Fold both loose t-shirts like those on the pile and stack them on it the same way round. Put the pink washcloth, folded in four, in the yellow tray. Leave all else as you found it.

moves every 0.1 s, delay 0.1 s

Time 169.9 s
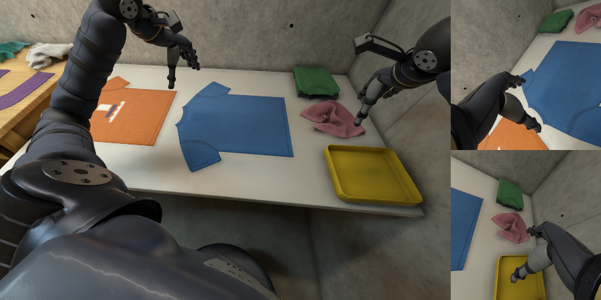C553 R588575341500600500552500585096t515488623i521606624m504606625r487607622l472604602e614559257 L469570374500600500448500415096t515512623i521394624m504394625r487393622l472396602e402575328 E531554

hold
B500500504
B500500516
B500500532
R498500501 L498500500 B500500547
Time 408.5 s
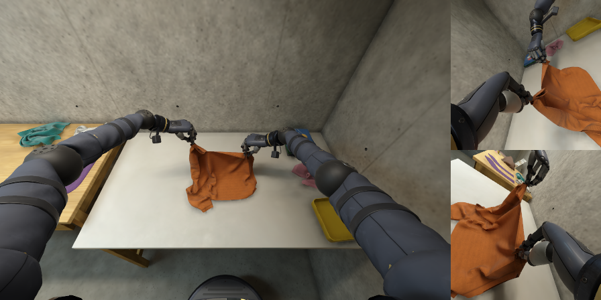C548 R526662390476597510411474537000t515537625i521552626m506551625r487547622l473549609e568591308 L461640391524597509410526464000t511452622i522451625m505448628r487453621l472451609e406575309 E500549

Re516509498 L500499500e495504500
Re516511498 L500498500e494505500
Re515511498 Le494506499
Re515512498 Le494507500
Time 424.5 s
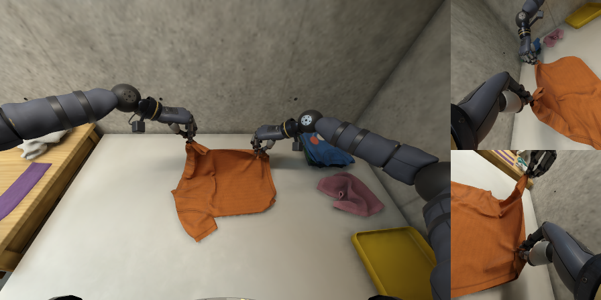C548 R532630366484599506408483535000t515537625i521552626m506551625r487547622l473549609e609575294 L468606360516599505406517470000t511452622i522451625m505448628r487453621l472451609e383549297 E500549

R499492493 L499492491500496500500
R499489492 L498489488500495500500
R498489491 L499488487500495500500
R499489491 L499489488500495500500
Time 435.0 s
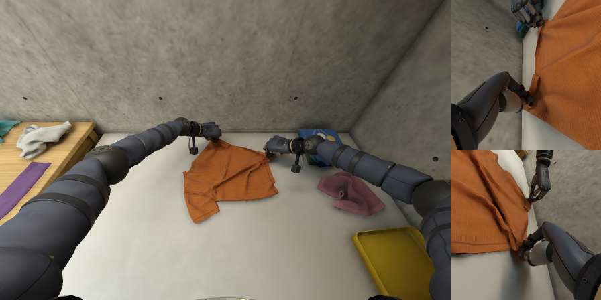C548 R549649379498595531413483546000t515537625i521552626m506551625r487547622l473549609e609582290 L486650403507591540404517476000t511451622i522451625m505447628r487453621l472451609e427581314 E500549

R492483512502498499500 L492488501501499500500
R493485512502499499500 L493490500
R494487512502499499500 L493492500501499501500
R493489512502499499500 L494493501
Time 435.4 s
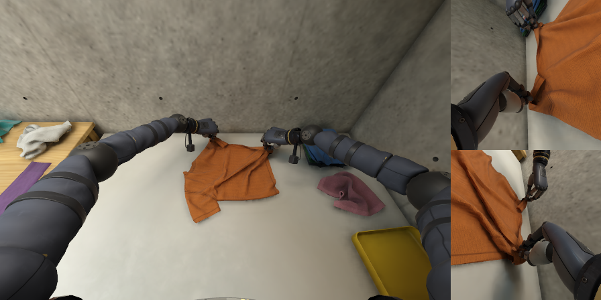C548 R546643385498594534412483544000t515537625i521552626m506551625r487547622l473549609e607580293 L483646403506591542405517475000t511451622i522451625m505447628r487453621l472451609e422578314 E500549

R493491512503499499500 L493495502501499500500
R493494512503498499500 L493497502501499500500
R493497512502498499500 L494498501501498500500
R494499512502499499500 L494499501
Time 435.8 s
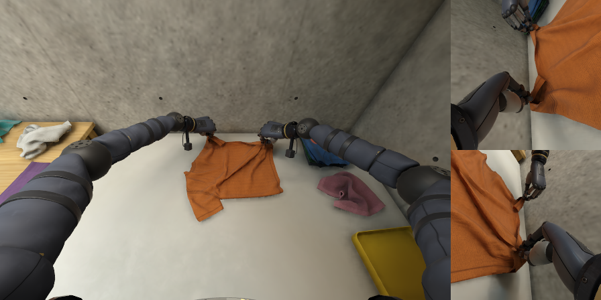C548 R543640390499593537410483541000t515537625i521552626m506551625r487547622l473549609e603581297 L480644404505590543405518473000t511451622i522451625m505447628r487453621l472451609e420577314 E500549

R494500512503499499500e490499508 L493500502502499501500
R494502512504498498500 L493501502502499501500
R493503512503498498500 L494502502502499501500
R494505512503499498500 L494503503502499501500
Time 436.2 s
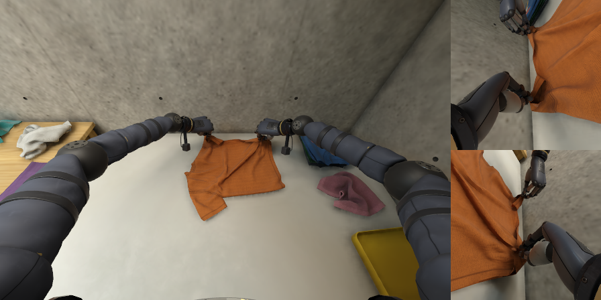C548 R540641396500591541409483538000t515537625i521552626m506551625r487547622l473549609e598581300 L477645405503589545405517472000t511451622i522451625m505447628r487453621l472451609e418577313 E500549

R494506512503499498500 L494504503502499501500
R494508511504498498500 L495506503502499502500
R494510511504498498500 L494507503502498502500
R495512512504498497500 L494507503502498502500
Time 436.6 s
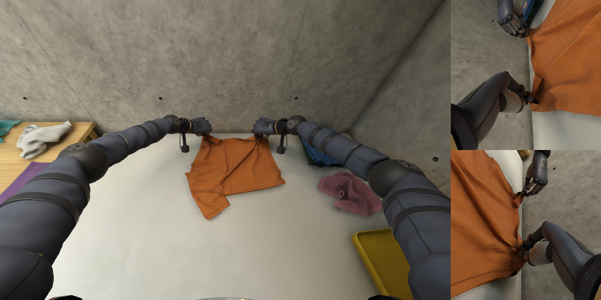C548 R538644401502589546408484535000t515537625i521552626m506551625r487547622l473549609e591584303 L474647407500588548406516471000t511451622i522451625m505447628r487453621l472451609e419579313 E500549

R494513512504498497500 L494508503502499502500
R494515512504498498500 L495510504503499502500
R495515511504499498500 L496511504503499502500
R497510506 L497507503
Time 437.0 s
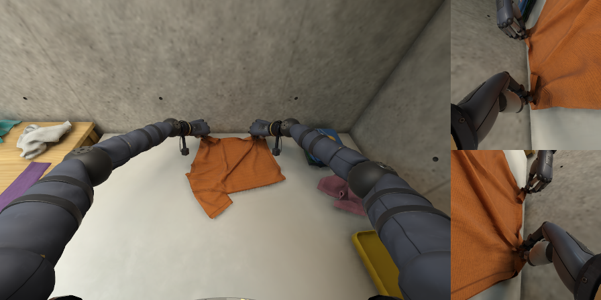C548 R536650406504586551406486532000t515537625i521552626m506551625r487547622l473549609e582589305 L472651408497586551406514470000t511451622i522451625m505447628r487453621l472451609e421582312 E500549

R499503502501500499500
hold
L501499499
hold
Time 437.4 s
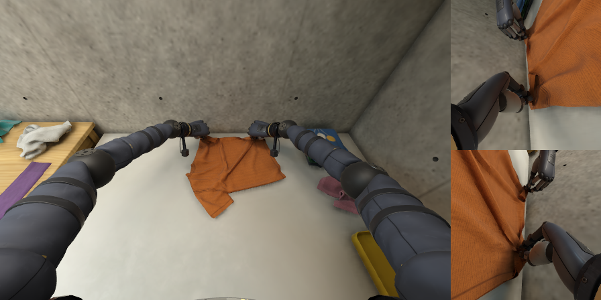C548 R535651407505586551406486532000t515537625i521552626m506551625r487547622l473549609e581589306 L472652409496586551406514470000t511451622i522451625m505447628r487453621l472451609e421582312 E500549

hold
Rt505538480i497477489 Lt509471483m500515491
Rt503527488i498487494m499497497r500506501l498506501 Lt507483491i498511495m500508494r500494501l499495501
Rt501503497i499506500m498510500r499516501l498517502 Lt505507500i500491501m499493497r499486501l498485501
Rt500486499i500518499m499516500r500523500l499524501 Lt504526503i499480501m498487497r499478501l500478501
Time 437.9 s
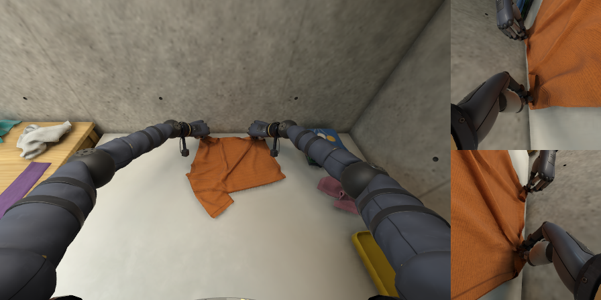C548 R536651407505586551406486532000t515538624i520553626m505552625r487550622l472552609e581589305 L472652409496586551406514470000t511451621i522451625m506446628r487450622l471448610e421582312 E500549

Rt501481500i501519499m499514499l501517499 Lt504529504i499477501m499486499r500485500l501484500
Rt500481501i501516499m500514500r501510499 Lt504528503i498480499m499487500r501491499l501491499
Rt500492501i500506500m500507501r500505499l501504499 Lt501510500i499492499r501494499l501494499
Rt500499501m500504501 Lt500502500l501496499
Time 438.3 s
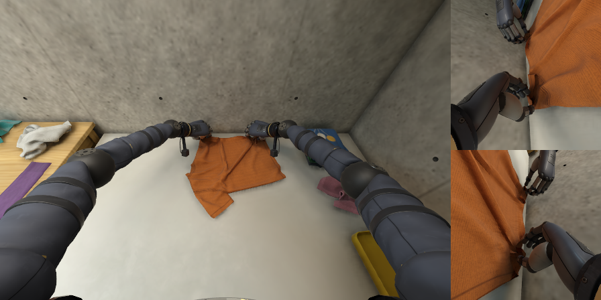C548 R536651407505586551406486532036t515521624i521573625m504571625r487571622l472572609e581589305 L472652409496586551406514470036t515480625i521427625m504430626r487432622l472429610e421582312 E500549

Rt500501500 Lt500498500i500501500
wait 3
R500499500
L500499500
L500499501
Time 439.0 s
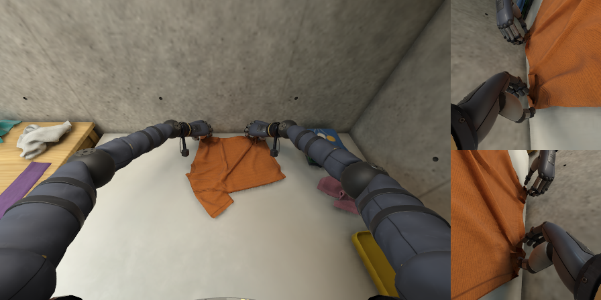C548 R536651407505586551406486532037t515521624i521573625m504572625r487573621l472574609e581589305 L472651409496586551406514470037t515479625i521427625m504428626r487427621l473425609e421582312 E500549

R500500501
hold
R500499500
hold
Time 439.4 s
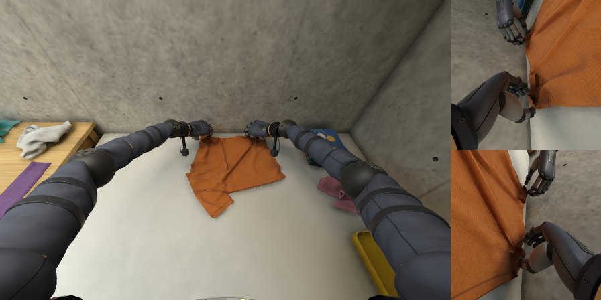C548 R536651407505586551406486532037t515521624i521573625m504572625r487573621l472574609e580589306 L472651409496586551406514470037t515479625i521427625m504428626r487427621l473425609e421582312 E500549

L500499500
R500499501
hold
hold
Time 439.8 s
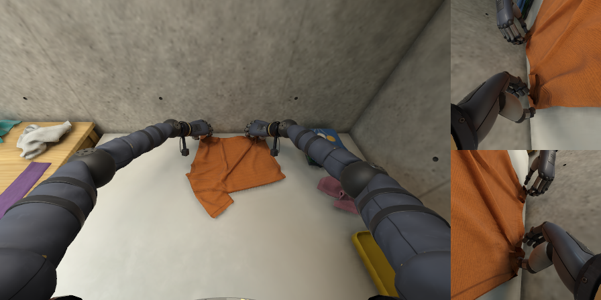C548 R536651407505586551406486532037t515521624i521573625m504572625r487573621l472574609e580589306 L472651409496586551406514470037t515479625i521427625m504428626r487427621l473425609e421582312 E500549

hold
hold
hold
L500499500
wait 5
Le501508497
Le501513494
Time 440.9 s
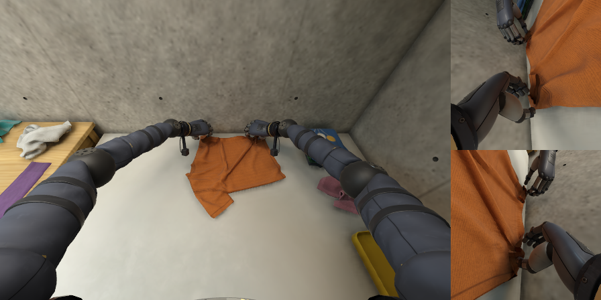C548 R536651407505586551406486532037t515521624i521573625m504572625r487573621l472574609e580589306 L472651409496586551406514470037t515479625i521427625m504428626r487427621l473425609e421583312 E500549

Le502513494
Le503512495
Le503512495
Le504513495
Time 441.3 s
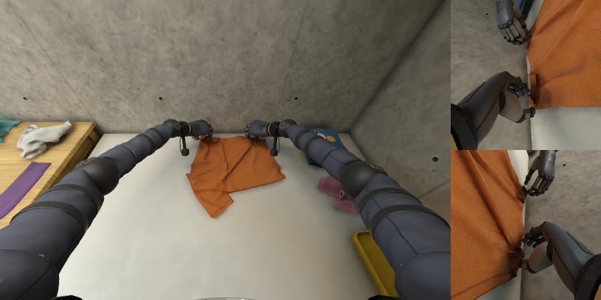C548 R536651407505586551406486532037t515521624i521573625m504572625r487573621l472574609e580589306 L472651409496586551406514470037t515479625i521427625m504428626r487427621l473425609e422589309 E500549

Le505513495
Le507512495
R500499500t500502500i500498500m500498500r500498500l500499500 L501499500t500498500i500502500m500501500r500501500l500501500e507511495
R500490499499500500500t500504500i500497500 L500491499499500500500t500495499i500501500m500502499e501507496
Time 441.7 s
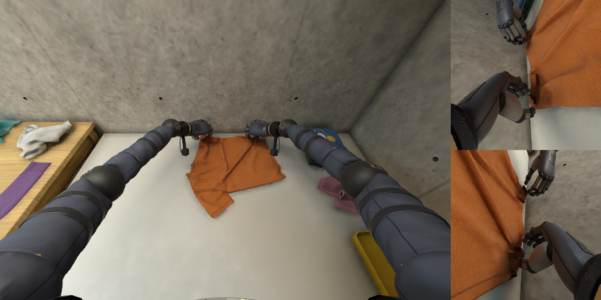C548 R536651407505586551406486532036t515521624i521572625m504572625r487573621l472574609e580589306 L472651409496586551406514470036t516479625i521428625m504428626r487428621l473425609e425594307 E500549

R501479498t500501500i500499500m500499500 L499480498t499498500m500501500e492500498
R501473497499499501500 L499473496499500499500i500501500
R501476495498499501500 L499474494
R501481494498500501500 L500480493498500500500t500501500
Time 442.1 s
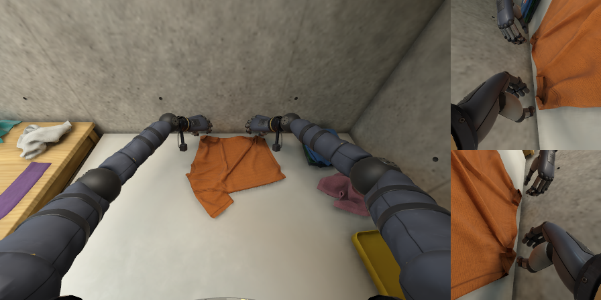C548 R536641406504587550406486531033t515523624i521571625m504571625r487571621l472574609e586584306 L471641407497587550406514470033t515477624i521429625m504429625r487428621l472426609e420593306 E500549

R501487494 L500487493498500500500
R502493493499499500500e511492498 L500494489498501499500
R503497491498499500500 L502498485
R504500488498498500500 L503499479499501500500
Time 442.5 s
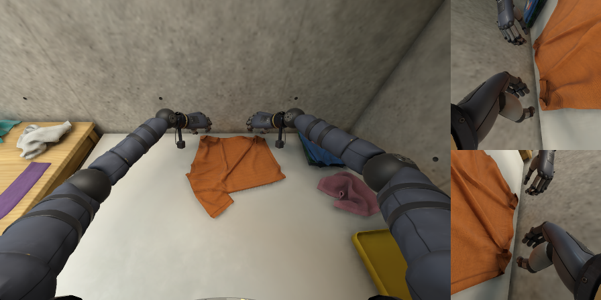C548 R537638403503588548406486531034t515522624i521571625m504571625r487571621l472574609e591580305 L471638403498588548406514470033t515477624i521430625m504429626r487428621l472426609e415593304 E500549

R505500485499498500500 L504499473499501500500
R507500483499497500500 L505500467498502500500
R508501481499496500500 L507500464
R509501479498495500500 L508500460499502501500
